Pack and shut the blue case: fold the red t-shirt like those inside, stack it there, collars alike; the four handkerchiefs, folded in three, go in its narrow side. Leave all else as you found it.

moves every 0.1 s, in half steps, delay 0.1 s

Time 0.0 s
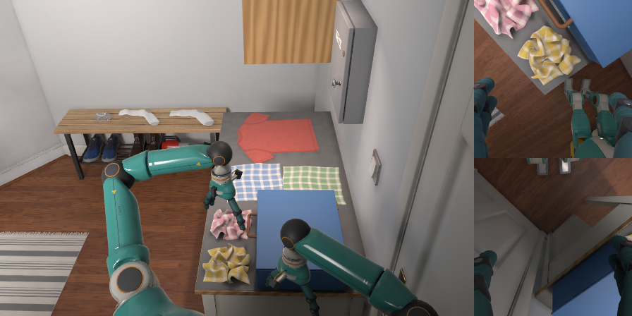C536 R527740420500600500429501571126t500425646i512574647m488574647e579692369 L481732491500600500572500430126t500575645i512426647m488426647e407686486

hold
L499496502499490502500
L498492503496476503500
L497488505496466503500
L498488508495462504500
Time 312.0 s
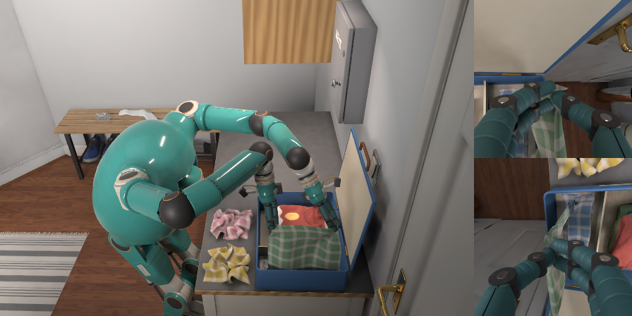C536 R516734481512596477507522597000t500495646i512507647m488507648e455681443 L563737478544578456483459410000t500507646i512495648m488495647e514702574

R500518504 L501526503504498500500
R499524502 L501528503504498500500
R500524509499500502500 L501524510504500500500
R500520521500500504500 L501520519504500500500
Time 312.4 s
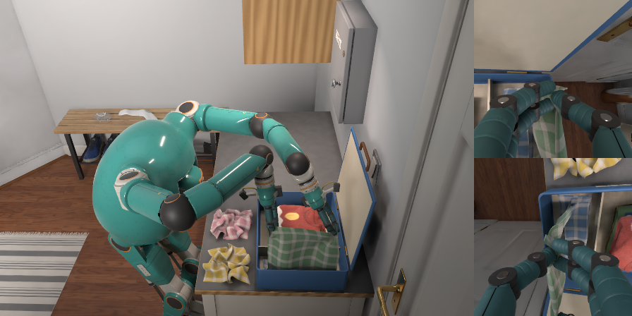C536 R516738482512597479507521598000t500495646i512507647m488507648e455683443 L563742479545580459485462409000t500507646i512495648m488495647e514704574

R501522528 L503522527506498501500
R502528529 L504528530506498501500
R502530529502500501500 L502532529506498501500
R501532530 L504532530506498501500
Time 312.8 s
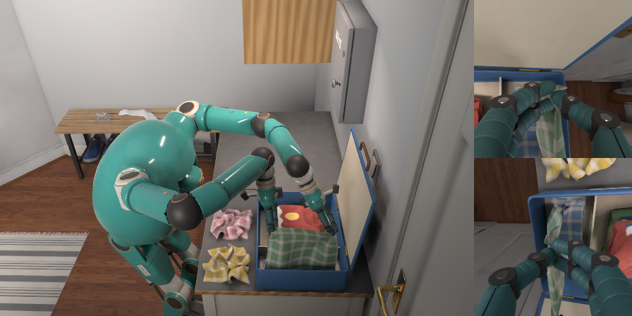C536 R517743487511597478507521598000t500495646i512507647m488507648e459685445 L563747484545581463485466407000t500507646i512495648m488495647e516705578

R501532530502500501500 L502532529506500501500
R500532532e520508513 L503532531506500501500
R501530530502500501500e520504518 L501532530506498501500
R502528529502500501500 L502530529504498500500
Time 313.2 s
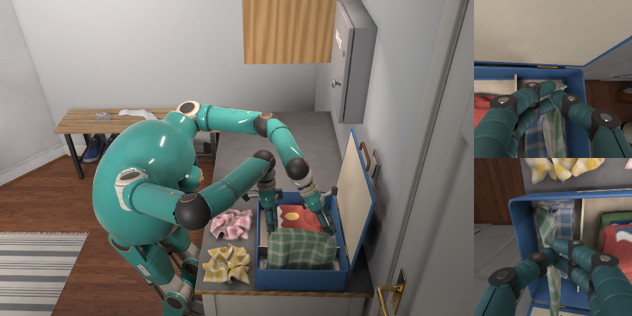C536 R517750493510597479507520598000t500495646i512507647m488507648e464687448 L564754490544583467486470406000t500507646i512495648m488495647e519708583

R499518518 L502518517
R499506506 L502506505
hold
hold
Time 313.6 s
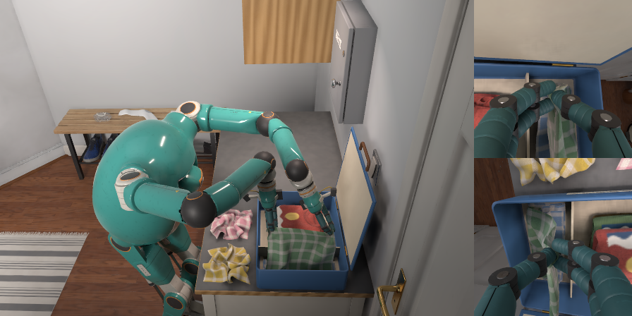C536 R517754497509598480507520598000t500495646i512507647m488507648e467688451 L564758494544584469487472405000t500507646i512495648m488495647e520710586

hold
hold
hold
hold
R499488490 L501486489
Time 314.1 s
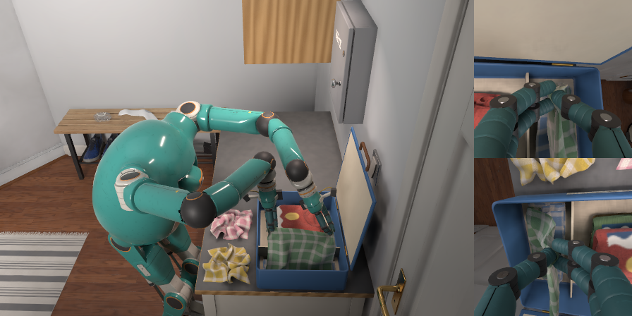C536 R517754497509598480507519598000t500495646i512507647m488507648e467688451 L564758494544584469487472405000t500507646i512495648m488495647e520710586

R497476480501500498500 L500474479
R497468473 L498468474498500499500
R496470475 L498468474
R497470476503500499500 L501468478497500498500
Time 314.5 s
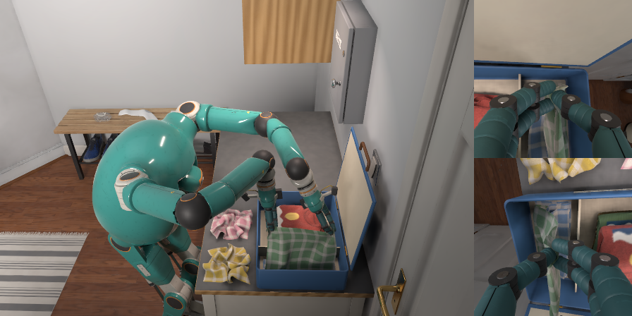C536 R517749493510598481507519598000t500495646i512507647m488507648e464687448 L563753490544584468486471405000t500507646i512495648m488495647e519708582

R499470477 L499470477
R497470476 L499470477
R497470476 L500468475498500499500
R497470477501500498500 L501468478497500498500
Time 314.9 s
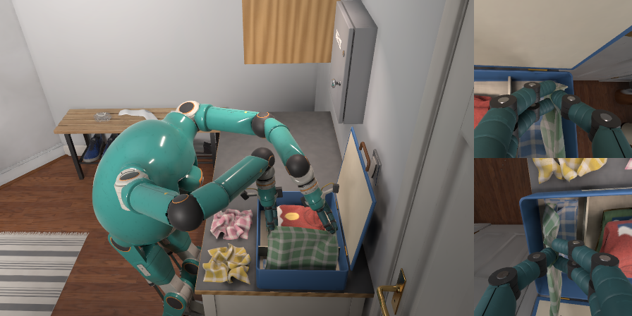C536 R516742488510598482507517598000t500495646i512507647m488507648e459685445 L563746485545583467486470406000t500507646i512495648m488495647e516705577

R496470482502500497500 L502470480497500498500
R496468482504500497500 L503468483497502498500
R496468482 L503466483
R496468482503500499500e481484494 L503468483496500500500
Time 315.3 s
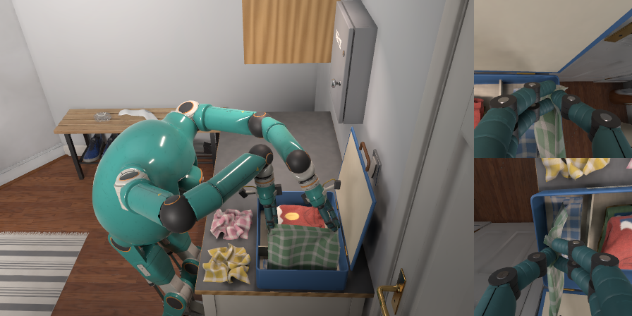C536 R516736484512598484507515599000t500495646i512507647m488507648e455684442 L563739481545582464485468407000t500507646i512495648m488495647e513701572

R497470485 L503470483
R496480491 L503482490
R497494496500500500500
hold
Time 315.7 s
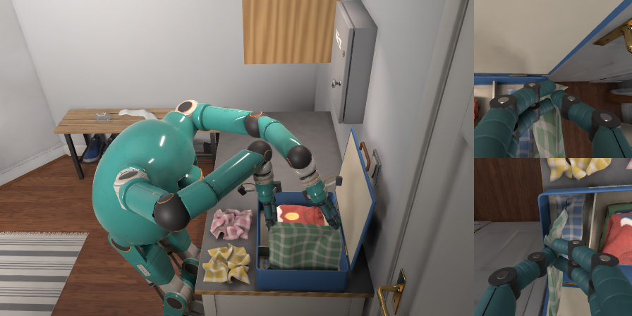C536 R515731481513598485507514599000t500495646i512507647m488507648e452681441 L563734478545581463485466407000t500507646i512495648m488495647e510699568

hold
hold
hold
hold
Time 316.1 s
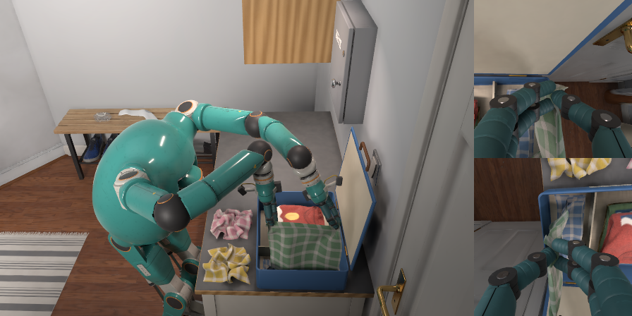C536 R516731481513598485507514599000t500495646i512507647m488507648e452681441 L564734478545581463485466407000t500507646i512495648m488495647e510699568

hold
hold
hold
hold
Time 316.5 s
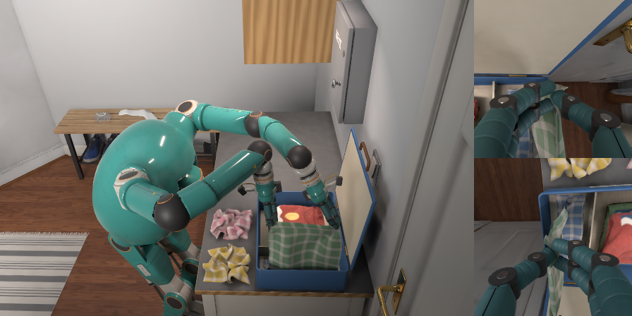C536 R516731481513598485507514599000t500495646i512507647m488507648e452681441 L564734478545581463485466407000t500507646i512495648m488495647e510699568

hold
hold
hold
hold
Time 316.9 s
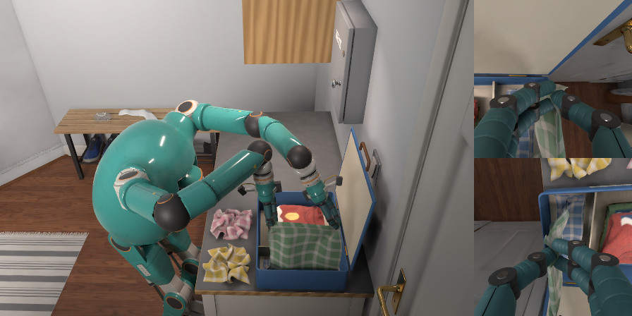C536 R516731481513598485507514599000t500495646i512507647m488507648e452681441 L564734478545581463485466407000t500507646i512495648m488495647e510699568

hold
hold
hold
R497494496500500504500 L502494497
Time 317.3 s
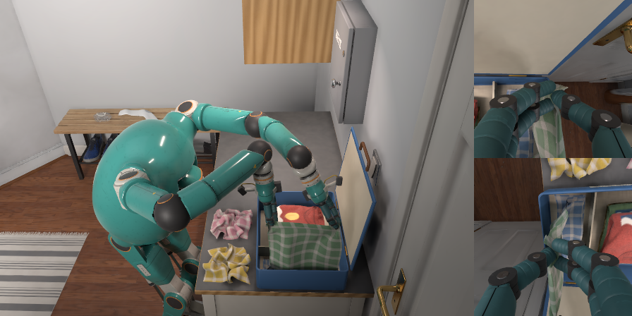C536 R516731481513598485507514599000t500495646i512507647m488507648e452681441 L564734478545581463485466407000t500507646i512495648m488495647e510699568

R499488490502500508500 L499486493
R499490486 L499490490
R498500483503500504500 L501500489498500499500
R499504481503500504500 L502504488
